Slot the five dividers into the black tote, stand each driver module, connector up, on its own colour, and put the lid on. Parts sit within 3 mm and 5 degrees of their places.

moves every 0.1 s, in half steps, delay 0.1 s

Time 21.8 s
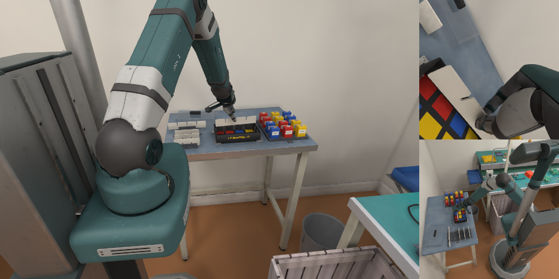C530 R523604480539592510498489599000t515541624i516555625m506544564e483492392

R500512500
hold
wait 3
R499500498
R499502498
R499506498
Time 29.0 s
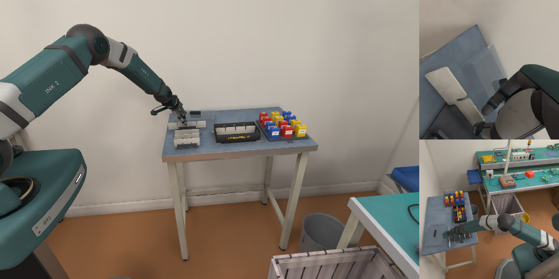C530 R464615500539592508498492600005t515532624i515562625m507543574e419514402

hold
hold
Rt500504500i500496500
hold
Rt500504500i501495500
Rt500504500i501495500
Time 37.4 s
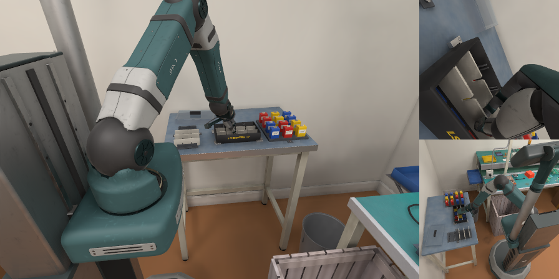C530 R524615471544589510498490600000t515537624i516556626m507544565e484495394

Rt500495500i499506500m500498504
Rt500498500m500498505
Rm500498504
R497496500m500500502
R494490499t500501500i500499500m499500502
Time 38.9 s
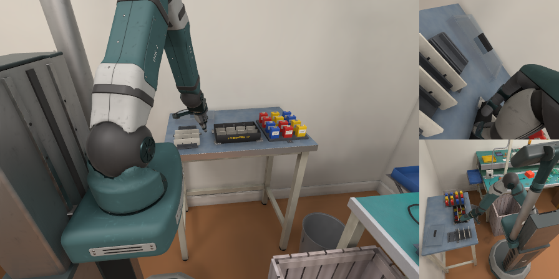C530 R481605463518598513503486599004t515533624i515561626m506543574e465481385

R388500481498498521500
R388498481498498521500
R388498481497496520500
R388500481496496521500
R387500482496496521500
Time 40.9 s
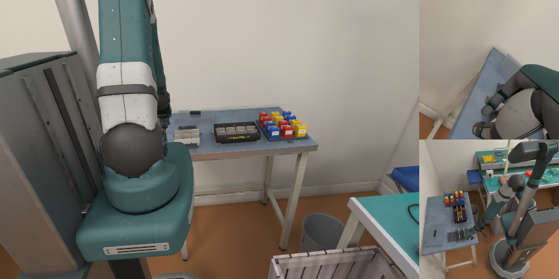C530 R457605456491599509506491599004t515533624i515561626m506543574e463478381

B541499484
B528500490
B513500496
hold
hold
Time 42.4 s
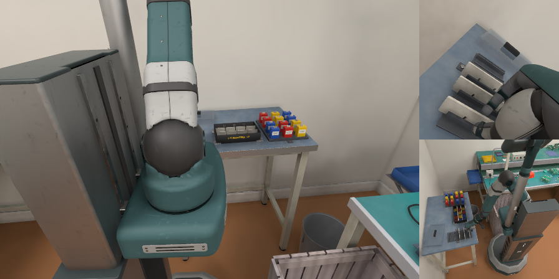C530 R470615456491599509508492599004t515533624i515561626m506544574e477484389

hold
Rt500505500i500495500
hold
Ri501494500
Rt500504500i501494500
Rt500504500i501494500
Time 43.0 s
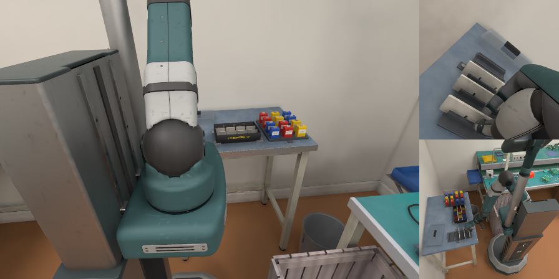C530 R470615456491599509508491599000t515537624i516555626m506544574e477484390

Rt500504500
Rt501503499i501495499
Rt501506497i501492497m500500497
hold
Rt501509497i501492497m500500497
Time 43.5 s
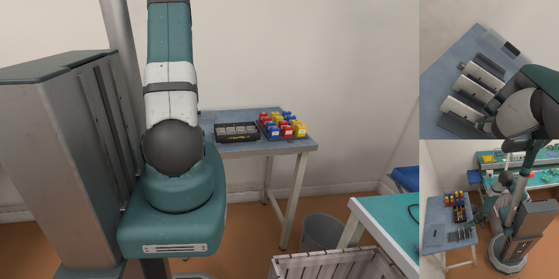C530 R470615456491599509508491599000t515538624i517551626m506544573e477484390

R500498497t501509498i501494498m500500497
R499494496m500500497
R500490497m500500497
R500486497
R500480497m500500497
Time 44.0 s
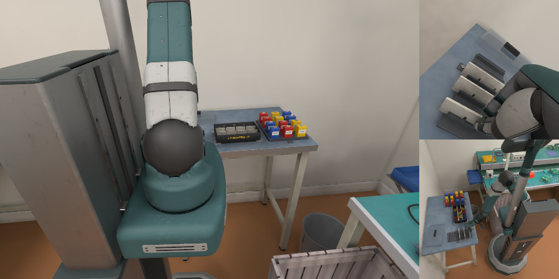C530 R470613456491599509508491599000t515538625i517551625m506544568e477483388

R499460498
R496440505500500500500
R486442531500498500500m500501498
R472456563500496503500
R460476587500496503500
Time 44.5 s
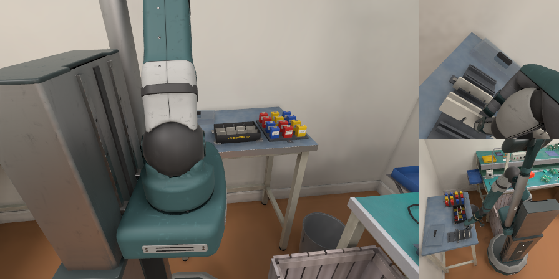C530 R467601462490599509507491599000t515538625i517551625m506545564e476478381

R455490596500496503500
R454496599500496503500
R454498602502496503500
R454500602502498503500
R454500599501498504500
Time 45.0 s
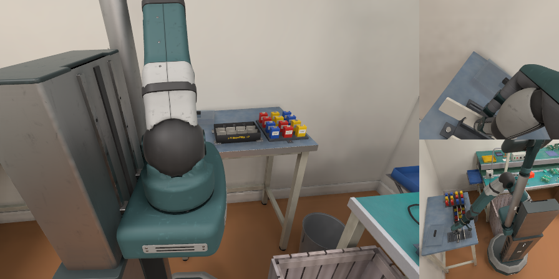C530 R456600486488599508504492600000t515538625i517551625m506545564e472488394

R454500599
R456500595502498503500
R472500559
R490498520
hold
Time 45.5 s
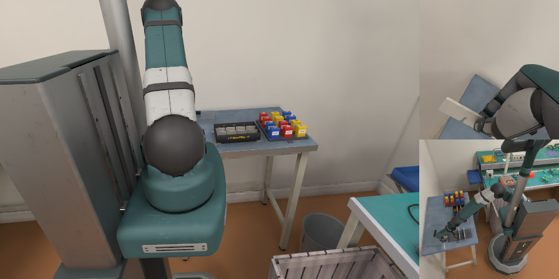C530 R446600508485599508502493600000t515538625i517550625m506545564e468499403

hold
R500502500
hold
hold
R502500499
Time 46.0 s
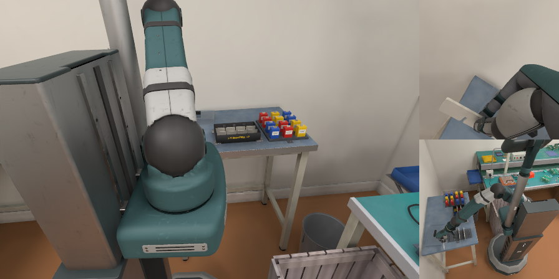C530 R446600507485599509502492600000t515537625i517550625m506545564e468499403

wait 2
R500500500
hold
B498500497
B492500489
B484500477
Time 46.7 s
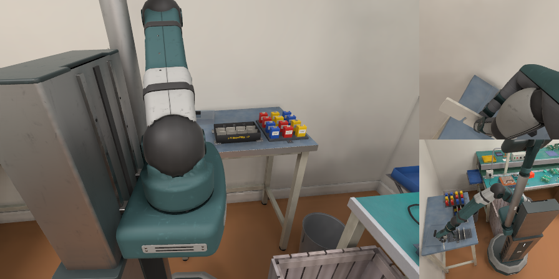C530 R448600508485598509504492600000t515537625i517550625m506545564e468499403

R500500500 B475501464
B467501452
R502500499 B460502443
B455503435
B450503429
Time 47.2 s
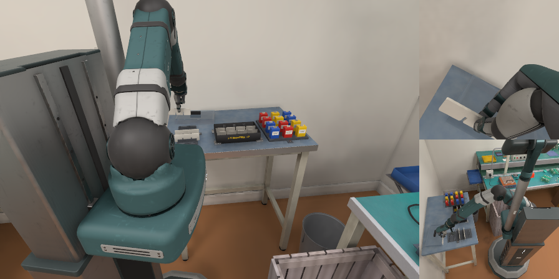C530 R462600509487599511522492597000t515537625i517550625m506545564e462499403

R503500500 B447504426
B446504423
B446504423
B447504426
B450503429
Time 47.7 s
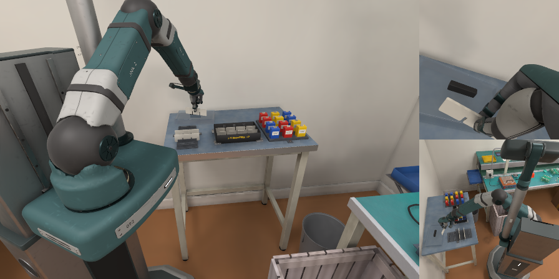C530 R485600506492599515551492585000t515537625i517550625m506545564e453499405

B454503436
B460502443
R500498500 B467502453
B475501464
R500500500 B483501476
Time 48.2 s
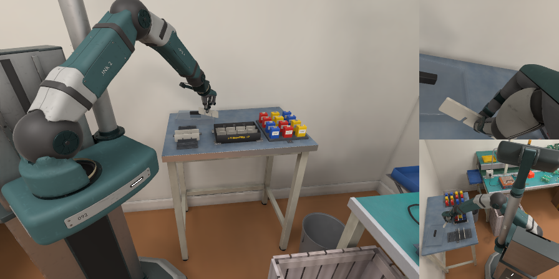C530 R496600502494599516565492575000t515537625i517551625m506545564e447499408

B491501488
R497500500 B495501493
B491501490
R500498500 B483501481
B473501473
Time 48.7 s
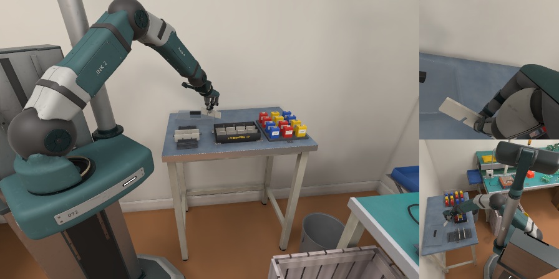C530 R499600501495598517569492572000t515537625i517551625m506545564e445499409

R500500500 B465502467
B458502460
B451502454
R500500500 B445503447
R500500500 B439504439
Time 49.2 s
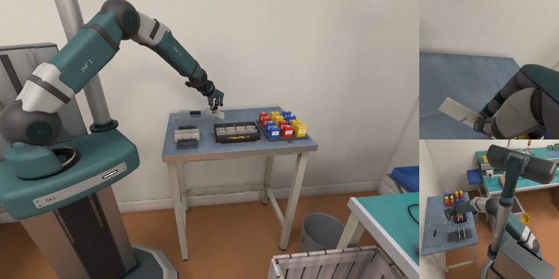C530 R504600499498599517580492560000t515537625i517551625m506545564e436499418

B435504435
B432504433
R500500500 B431505430
B429505428
B429505429
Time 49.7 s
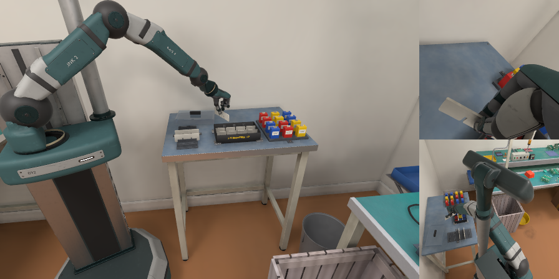C530 R512600494502599517593492537000t515537625i517551625m506545564e425499434

B431505430
B433505432
B436504437
B440504442
B445503446
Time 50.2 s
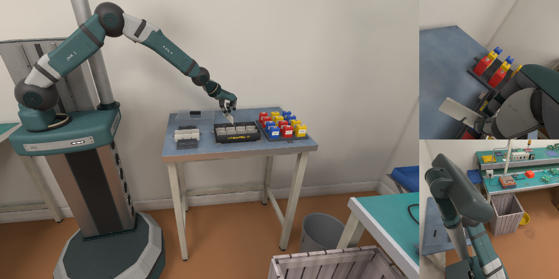C530 R519600487507599516599492510000t515537625i517551625m506545564e419499451

B452503453
R500500500 B459502461
B466502469
B474501477
B483501486
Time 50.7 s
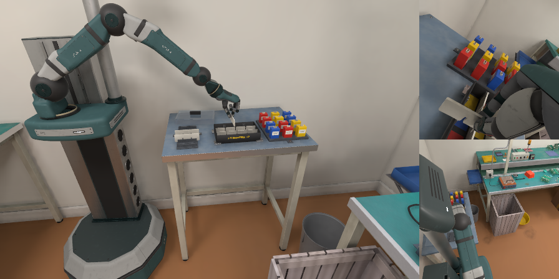C530 R522600483509599515600492497000t515537625i517551625m506545564e418499462

R498500501 B492501495
hold
R500498500
hold
hold
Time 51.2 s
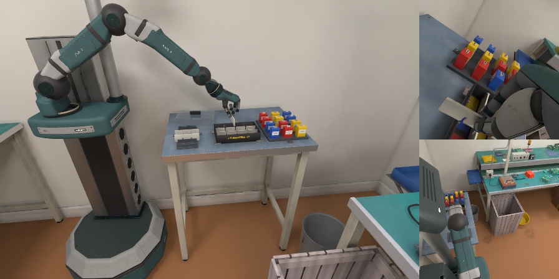C530 R522600485509599515600492497000t515537625i517551625m506545564e418499464

hold
hold
hold
hold
hold
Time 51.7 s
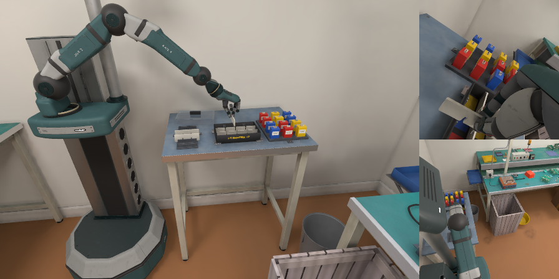C530 R522600484509599515600492496000t515537625i517551625m506545564e418499463

R487506482499502506500 B500500500
R474512465498506511500
R468512457498506514500
R470512460498506514500
R481510474499504508500
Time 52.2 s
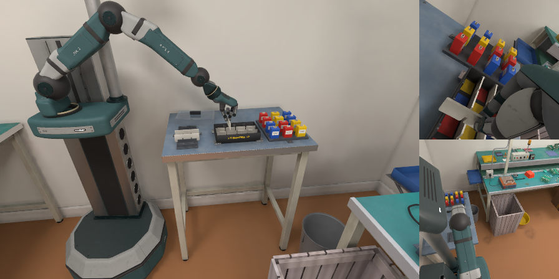C530 R516602476501599513600501492000t515538625i517551625m506545564e416497460

R493506490
R499510498
R500516500
R499512498
R499504498
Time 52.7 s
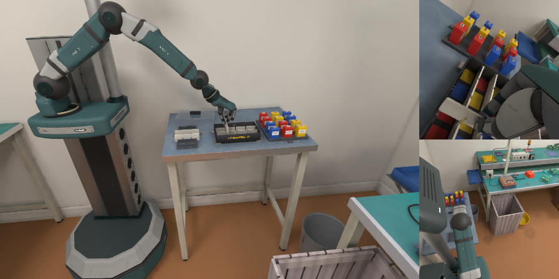C530 R515606475499599513600502492000t515538625i517551625m506545564e417498460

hold
hold
R502500499
R502502499
R499506498
R499512498
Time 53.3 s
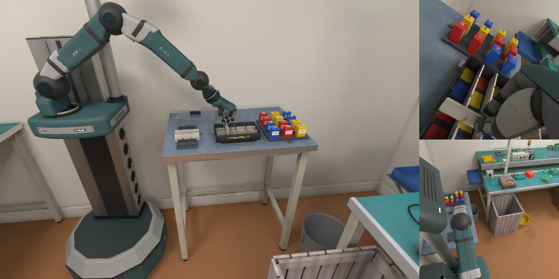C530 R515606475499599513600502492000t515538625i517551625m506545564e418499460

R500514500
R500512500
R500508500
hold
hold
